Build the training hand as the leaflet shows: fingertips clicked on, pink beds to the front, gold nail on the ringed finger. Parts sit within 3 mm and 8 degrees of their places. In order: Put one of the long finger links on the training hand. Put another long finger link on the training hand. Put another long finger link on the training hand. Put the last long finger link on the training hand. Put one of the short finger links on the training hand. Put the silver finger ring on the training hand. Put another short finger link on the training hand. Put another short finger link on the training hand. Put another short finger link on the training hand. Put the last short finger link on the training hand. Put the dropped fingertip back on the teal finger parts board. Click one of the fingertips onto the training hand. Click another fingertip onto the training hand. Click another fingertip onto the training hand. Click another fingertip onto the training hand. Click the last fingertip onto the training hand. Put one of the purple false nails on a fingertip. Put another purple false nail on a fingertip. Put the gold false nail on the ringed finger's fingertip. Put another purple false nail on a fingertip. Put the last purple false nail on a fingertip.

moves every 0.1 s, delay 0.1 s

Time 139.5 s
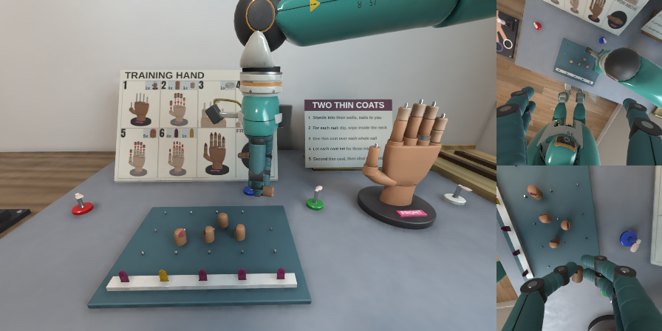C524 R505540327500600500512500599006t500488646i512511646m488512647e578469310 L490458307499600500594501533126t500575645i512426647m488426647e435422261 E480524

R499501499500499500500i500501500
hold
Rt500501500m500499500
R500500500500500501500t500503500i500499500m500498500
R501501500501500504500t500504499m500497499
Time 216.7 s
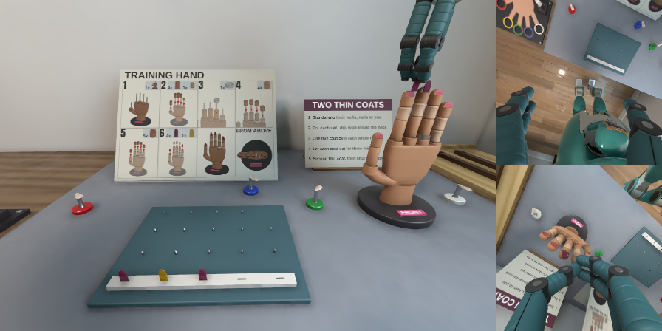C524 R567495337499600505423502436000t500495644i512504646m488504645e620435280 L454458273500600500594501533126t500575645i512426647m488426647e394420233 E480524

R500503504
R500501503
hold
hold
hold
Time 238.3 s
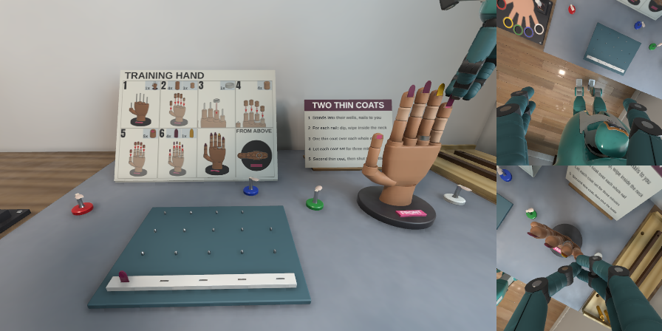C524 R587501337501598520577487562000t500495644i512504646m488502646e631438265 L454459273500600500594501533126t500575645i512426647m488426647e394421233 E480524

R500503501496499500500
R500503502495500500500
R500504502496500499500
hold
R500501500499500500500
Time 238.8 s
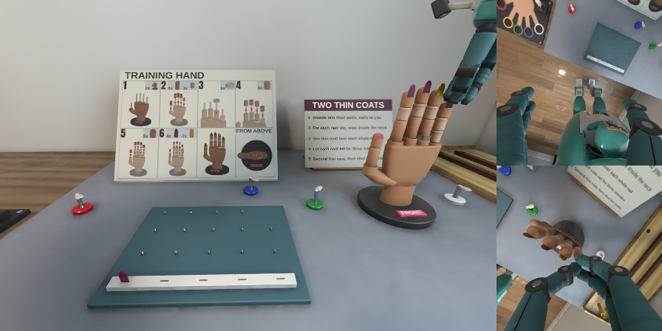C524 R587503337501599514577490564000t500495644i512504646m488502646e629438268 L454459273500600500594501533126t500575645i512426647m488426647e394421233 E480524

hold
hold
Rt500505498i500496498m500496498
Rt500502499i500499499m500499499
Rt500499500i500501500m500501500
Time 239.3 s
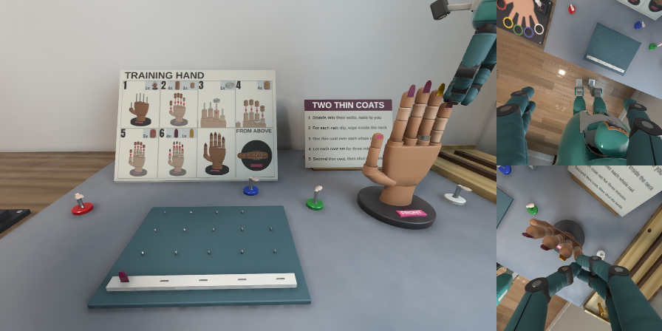C524 R587503337501599513577491563000t500494644i512504646m488502646e629438268 L454459273500600500594501533126t500575645i512426647m488426647e394421233 E480524

Rt500498500i500502500m500502500
Rt500496500i500503500m500503500
Rt500495500i500504500m500504500
Rt500491500i500508500m500509500
Rt500494501m500508501
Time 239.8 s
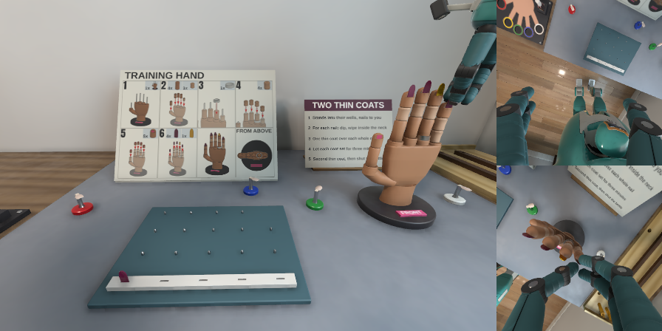C524 R587503337501599513577491563001t500490645i512508646m488506646e629438268 L454459273500600500594501533126t500575645i512426647m488426647e394421233 E480524

Rm500507501
hold
hold
R500499500
hold
R500497500
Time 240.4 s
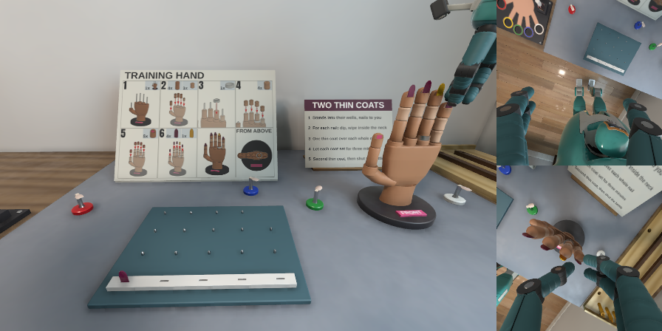C524 R587503337501599513577491563013t500485646i512514646m488514647e629438268 L454459273500600500594501533126t500575645i512426647m488426647e394421233 E480524

R498493500500501500500
R493483498500505500500
R485475494499510500500
R471472490499520500500
R458475486498529500500e484492520
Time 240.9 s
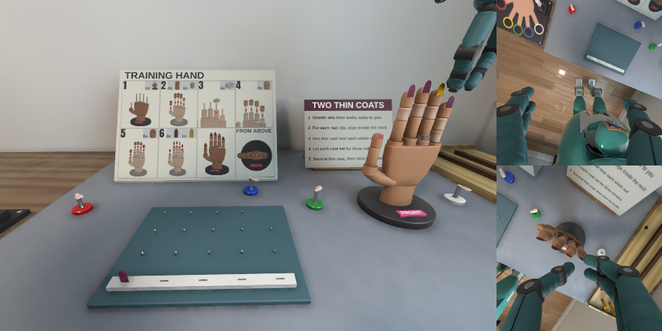C524 R584496336502599513581491557013t500485646i512514646m488514647e628437269 L454459273499600500594501533126t500575645i512426647m488426647e394421233 E480524

R449488484498536501500e478490526
R445503482498540501500t500499500i500501501m500501500e474491529
R443517481498542501500
R443526481498541502500i500501500
R443529481499541502500
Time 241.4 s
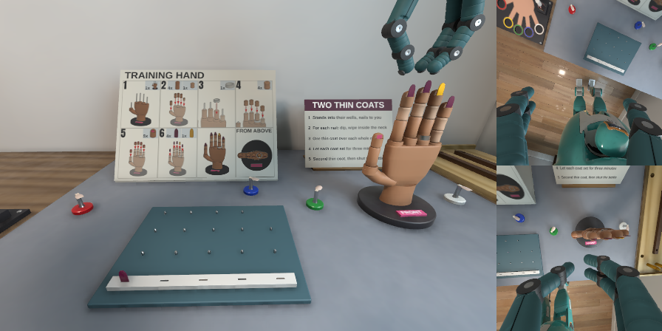C524 R557493327508599507600493496014t500484646i512515647m488515647e616433283 L454458273499600500594501533126t500575645i512426647m488426647e394420233 E480524

R442529481499542502500
R443529482499542503500e455501529
R443529482500542503500
R443528481500542502500
R443528481500541502500
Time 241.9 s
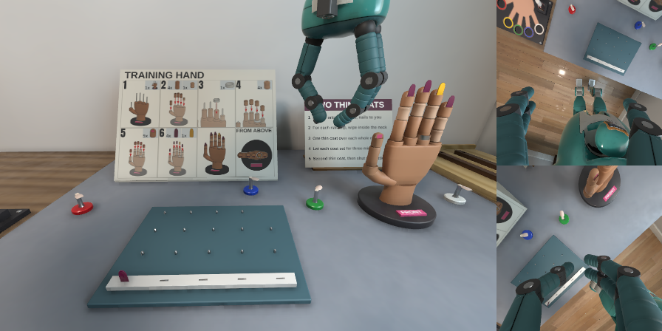C524 R526509317507600500569495428015t500484646i512515646m488515647e593434300 L454458273499600500594501533126t500575645i512426647m488426647e394420233 E480524

R443529481501542503500
R444529481501542502500e447509512
R444529481501541502500
R442528481501542502500
R443529481501542502500
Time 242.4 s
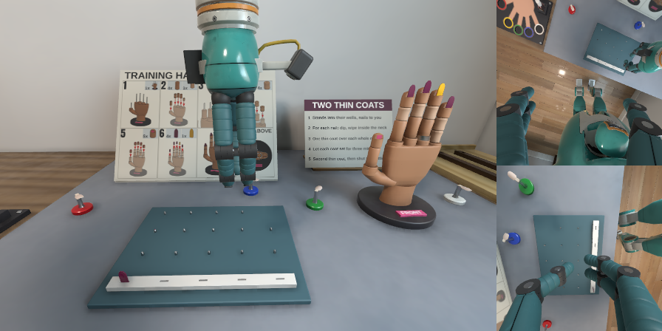C524 R495525307503600498499498400015t500484646i512515646m488515647e563440309 L454458273499600500594501533126t500575645i512426647m488426647e394420233 E480524

R443529481502541502500
R448529482502538501500
R455527485502533501500
R467524490501524501500
R480519494501515501500
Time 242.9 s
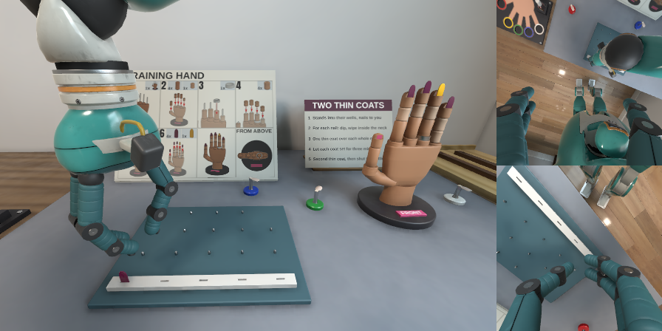C524 R466540297501600499434500425015t500484646i512515646m488515647e533450306 L454459273499600500594501533126t500575645i512426647m488426647e394421233 E480524

R492512498501507501500
R498506499
R500503500
R500501500500500500500
hold
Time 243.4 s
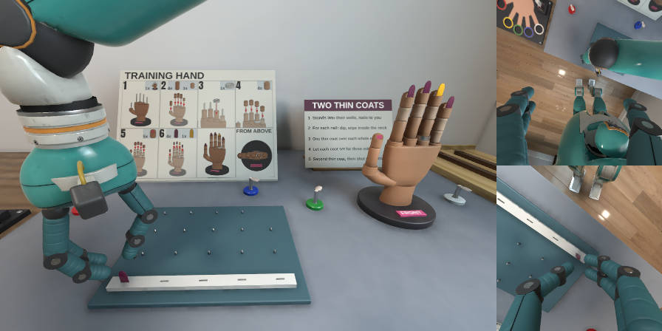C524 R461546295500600500424500435015t500484646i512515646m488515647e528455304 L454459273499600500594501533126t500575645i512426647m488426647e394421233 E480524

hold
hold
R501503501500501500500
R501507501
R501509501
R501508501t500504500i500496500m500495500
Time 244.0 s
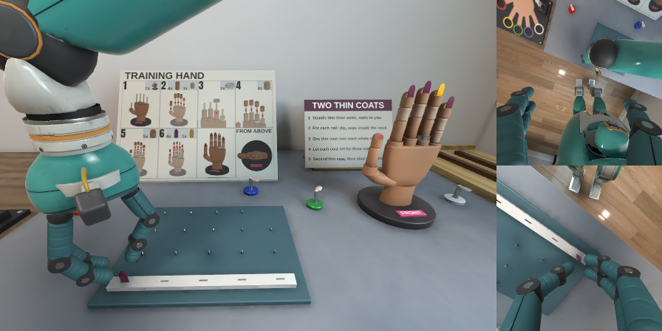C524 R461548296500600500424500435015t500484646i512515646m488515647e527456304 L454459273500600500594501533126t500575645i512426647m488426647e394421233 E480524

R500506500t500505500m500494500
R500504499t500505500i500495500m500494500
R500502500t500505500i500495500m500494500
R500501500t500505500i500495500m500494500
Rt500505500i500495500
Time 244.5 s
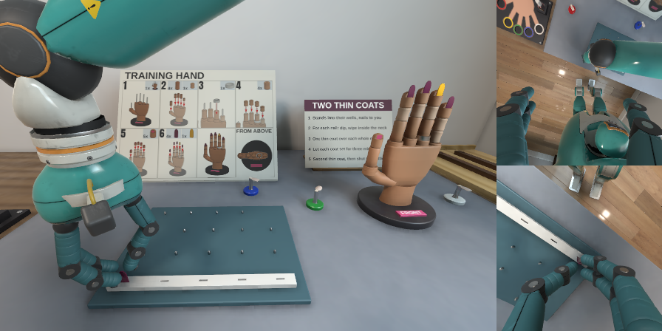C524 R461551296500600500424500435002t500490646i512510647m488508647e527457304 L454459273500600500594501533126t500575645i512426647m488426647e394421233 E480524

Rt500502500i500498500m500499499
Rt500504498i500497499m500496498
Rt500507497i500495498m500494498
Rt500509496i500493497m500492497
hold
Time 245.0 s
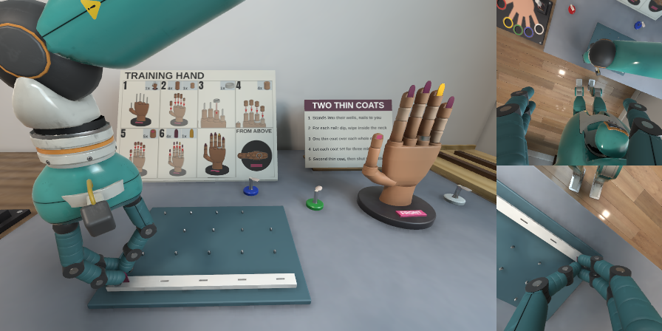C524 R461551296500600500424500435000t500495645i512506646m488503646e527458304 L454459273500600500594501533126t500575645i512426647m488426647e394421233 E480524

hold
R500498500
R502495501
R509487504e509486504
R519478508i500495498
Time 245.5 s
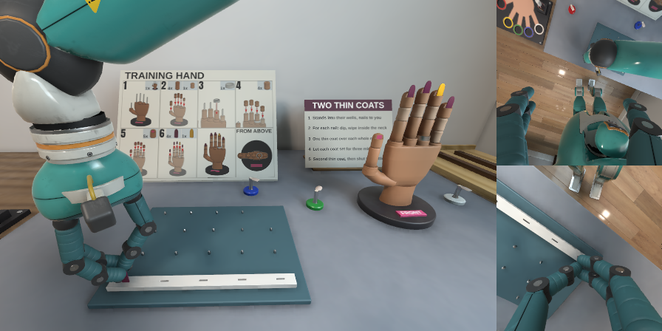C524 R462549296500600500424500435000t500496644i512505646m488503646e528457304 L454459273500600500594501533126t500575645i512426647m488426647e394421233 E480524

R533470514
R545464519500501500500
R553463522500501500500
R557462524
R559462525501500499500
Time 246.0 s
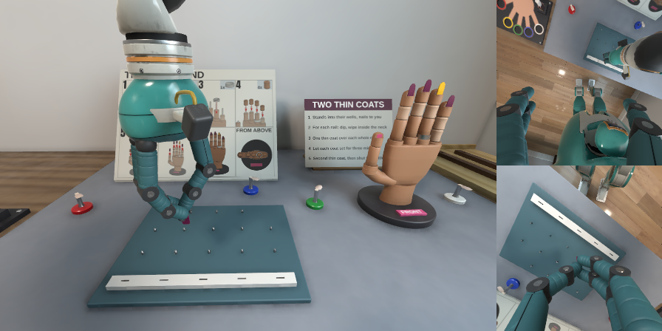C524 R484531305499600501423500436000t500496644i512505646m488503646e548443309 L454458273500600500594500533126t500575645i512426647m488426647e394420233 E480524

R558463525e561476491
R558463525e560480486
R558463525500501499500e558484482
R558466525e555489479
R558471524e551493477
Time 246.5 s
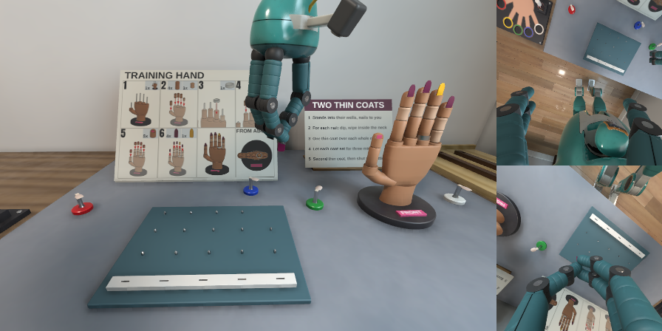C524 R515511319500600502422501437000t500496644i512505646m488503646e583431303 L454458273500600500594500533126t500575645i512426647m488426647e394420233 E480524

R557479525501500500500
R557489525
R557499524501501499500
R554506524
R543514519
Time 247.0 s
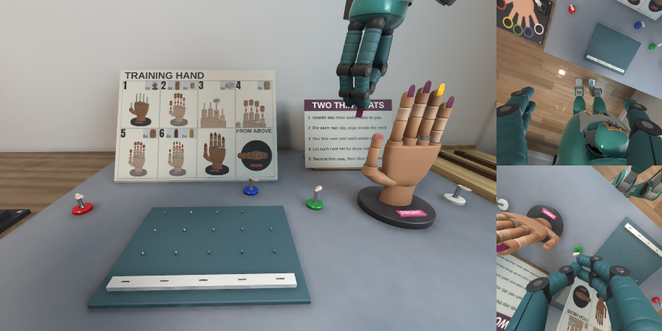C524 R543504331499600503422501437000t500496644i512505646m488503646e607432291 L454459273500600500594500533126t500575645i512426647m488426647e394421233 E480524

R531518514
R518515508
R508509504
R502504501
hold
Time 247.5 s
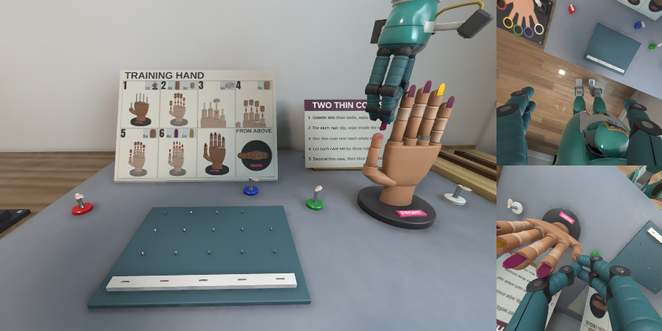C524 R558511337500600503422502438000t500496644i512505646m488503646e614436287 L454459273500600500594500533126t500575645i512426647m488426647e394421233 E480524

Rt500506497i500496498m500495498
Rt500503499i500498500m500497499
Rt500502499i500499500
Rt500503498i500498499
Rt500505497i500496498m500496498
Rt500506497m500495498
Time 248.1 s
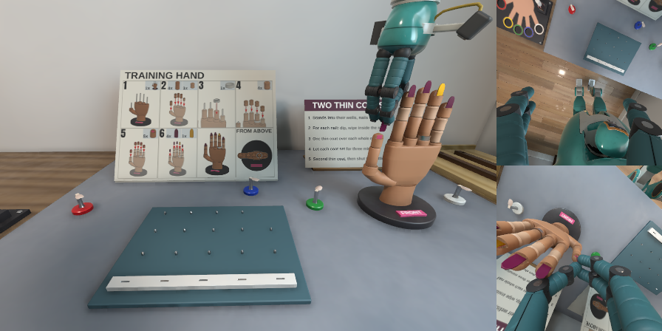C524 R558511337500600503422502437000t500495645i512506647m488503646e614436287 L454459273500600500594501533126t500575645i512426647m488426647e394421233 E480524

Rt500507497i500495498m500494497
R500502499501499500500
R500504498502498499500
R501506498
R501506500
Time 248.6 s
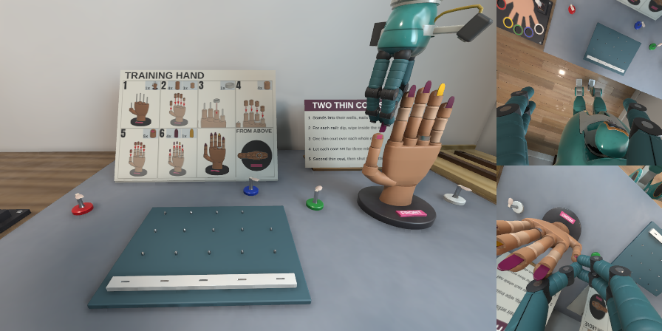C524 R558512337501600505423504436000t500496644i512505646m488503646e614436287 L454459273500600500594501533126t500575645i512426647m488426647e394421233 E480524

R501505503
R500503504
R500501503
Rt500504499i500497499m500496499
Rt500504498
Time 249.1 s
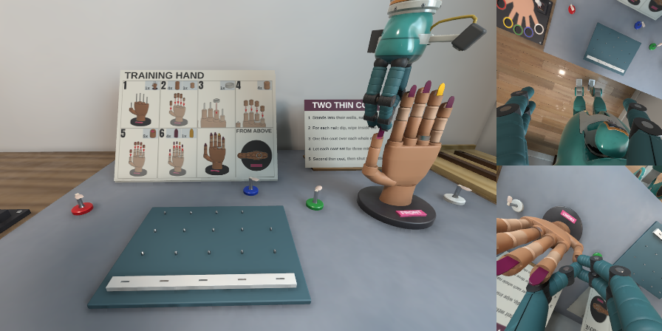C524 R558514338501600505423504436000t500496644i512505646m488503646e613437288 L454459273500600500594501533126t500575645i512426647m488426647e394421233 E480524

hold
Rt500505498i500496499m500495498
R500501500
R500502500e498497502
R500503501498500500500t500506497i500495498m500494497
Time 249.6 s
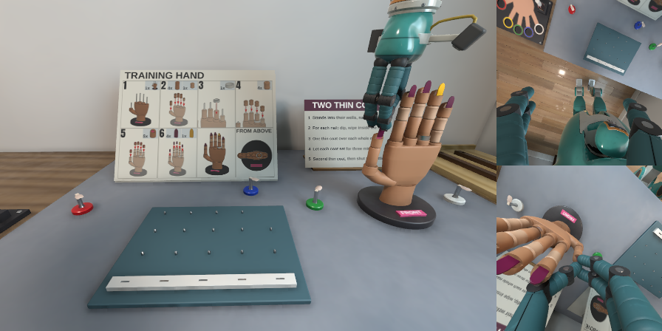C524 R558514338501600505423504436000t500496645i512505647m488503646e613437288 L454459273500600500594501533126t500575645i512426647m488426647e394421233 E480524

R499503502497500500500
R500504501496500500500
R500503501496500500500t500507497
R499502501497500500500
hold
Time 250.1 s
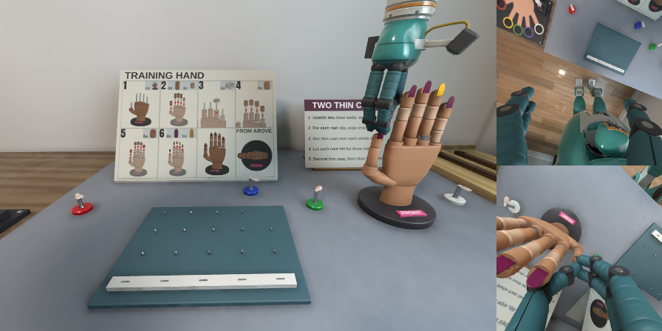C524 R558516338501600500423501436000t500496645i512505647m488502646e611437290 L454459273500600500594501533126t500575645i512426647m488426647e394421233 E480524

hold
Ri500494498
Rt500505497i500496498m500495498
Rt500502499i500499499m500498499
Rt500499500i500501500m500501500
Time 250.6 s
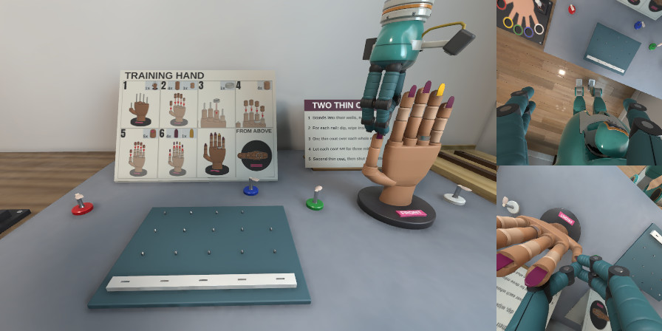C524 R558516338501600499423500436000t500496645i512505647m488502646e610437290 L454459273500600500594501533126t500575645i512426647m488426647e394421233 E480524

Rt500498500i500502500m500502500
Rt500497500i500504500m500503500
Rt500496500i500505500m500504500
Rt500492500i500509500m500510500
Rt500492500i500506500
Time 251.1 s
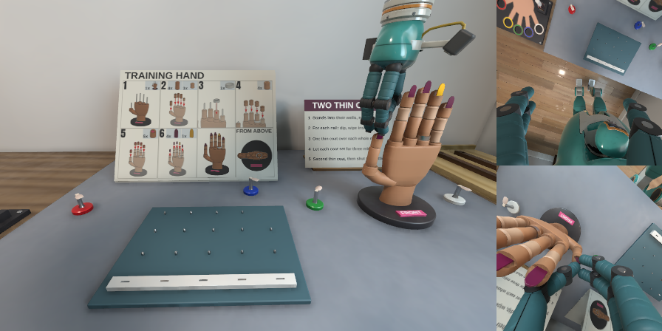C524 R558516338501600499423500436000t500492645i512509647m488506646e611437290 L454459273500600500594501533126t500575645i512426647m488426647e394421233 E480524

hold
Ri500501500
hold
hold
R500499500
R500497500
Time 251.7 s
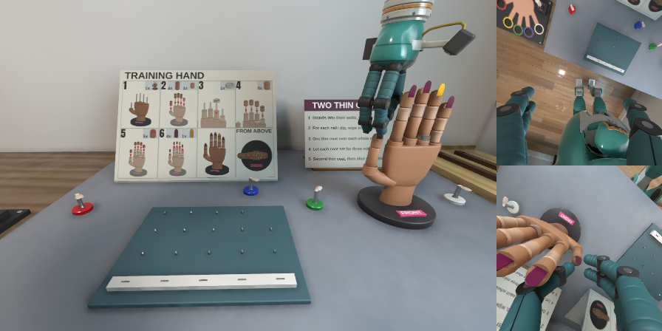C524 R558516338501600499423500436013t500485645i512515647m488514646e611437290 L454459273500600500594501533126t500575645i512426647m488426647e394421233 E480524

R500493500
R500484500
R500474499t500495500i500505500m500505500
R499464495t500487500i500513500m500513500
R496458490t500479500i500521500m500521500
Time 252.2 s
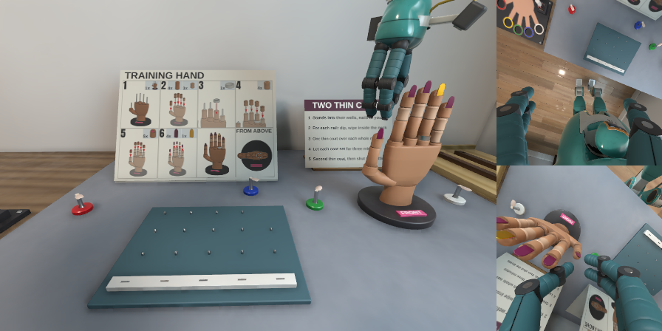C524 R558507338501600499423500436018t500482645i512517647m488516646e611435289 L454459273500600500594501533126t500575645i512426647m488426647e394421233 E480524

R491455480t500476500i500524500m500524500
R486457470t500483500
R482464461500500500500
R480473457e503488490
R479484456500500500500e502489492
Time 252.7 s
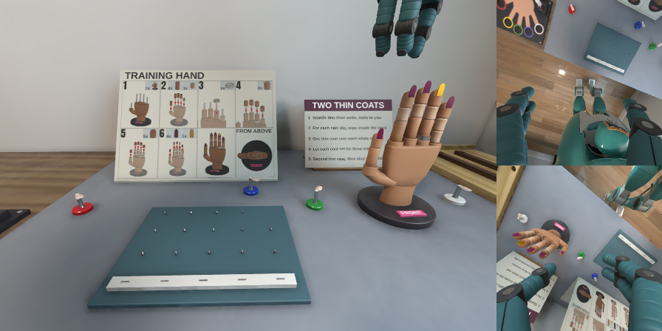C524 R552487326501600500423500436068t500457645i512542647m488541647e614429284 L454459273500600500594501533126t500575645i512426647m488426647e394421233 E480524

R479493457500500501500
R482498463
R486501470
R491500481
R495500490
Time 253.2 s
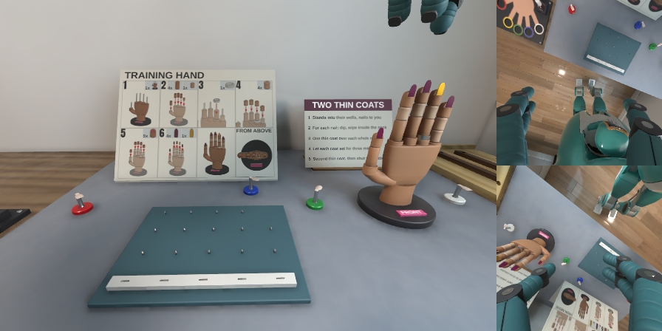C524 R542482305500600500423500436070t500456645i512543647m488542646e614425281 L454458273500600500594501533126t500575645i512426647m488426647e394420233 E480524

R498500496
R499500499500500500500
hold
hold
hold
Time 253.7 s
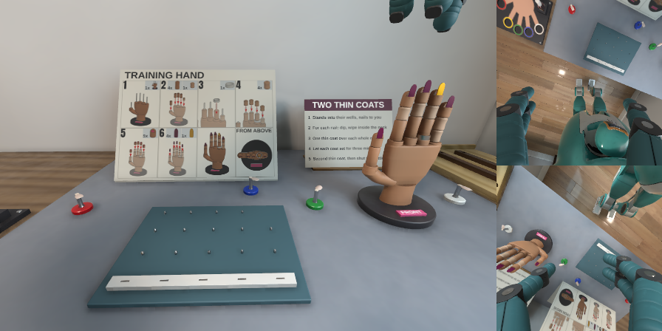C524 R541482302500600500423500436070t500456645i512543647m488542646e613425281 L454458273500600500594501533126t500575645i512426647m488426647e394420233 E480524

hold
hold
hold
hold
hold
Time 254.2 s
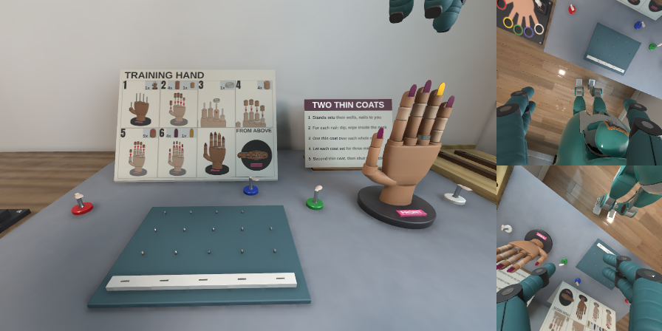C524 R541482302500600500423500436070t500456645i512543647m488542646e613425282 L454458273500600500594501533126t500575645i512426647m488426647e394420233 E480524

done
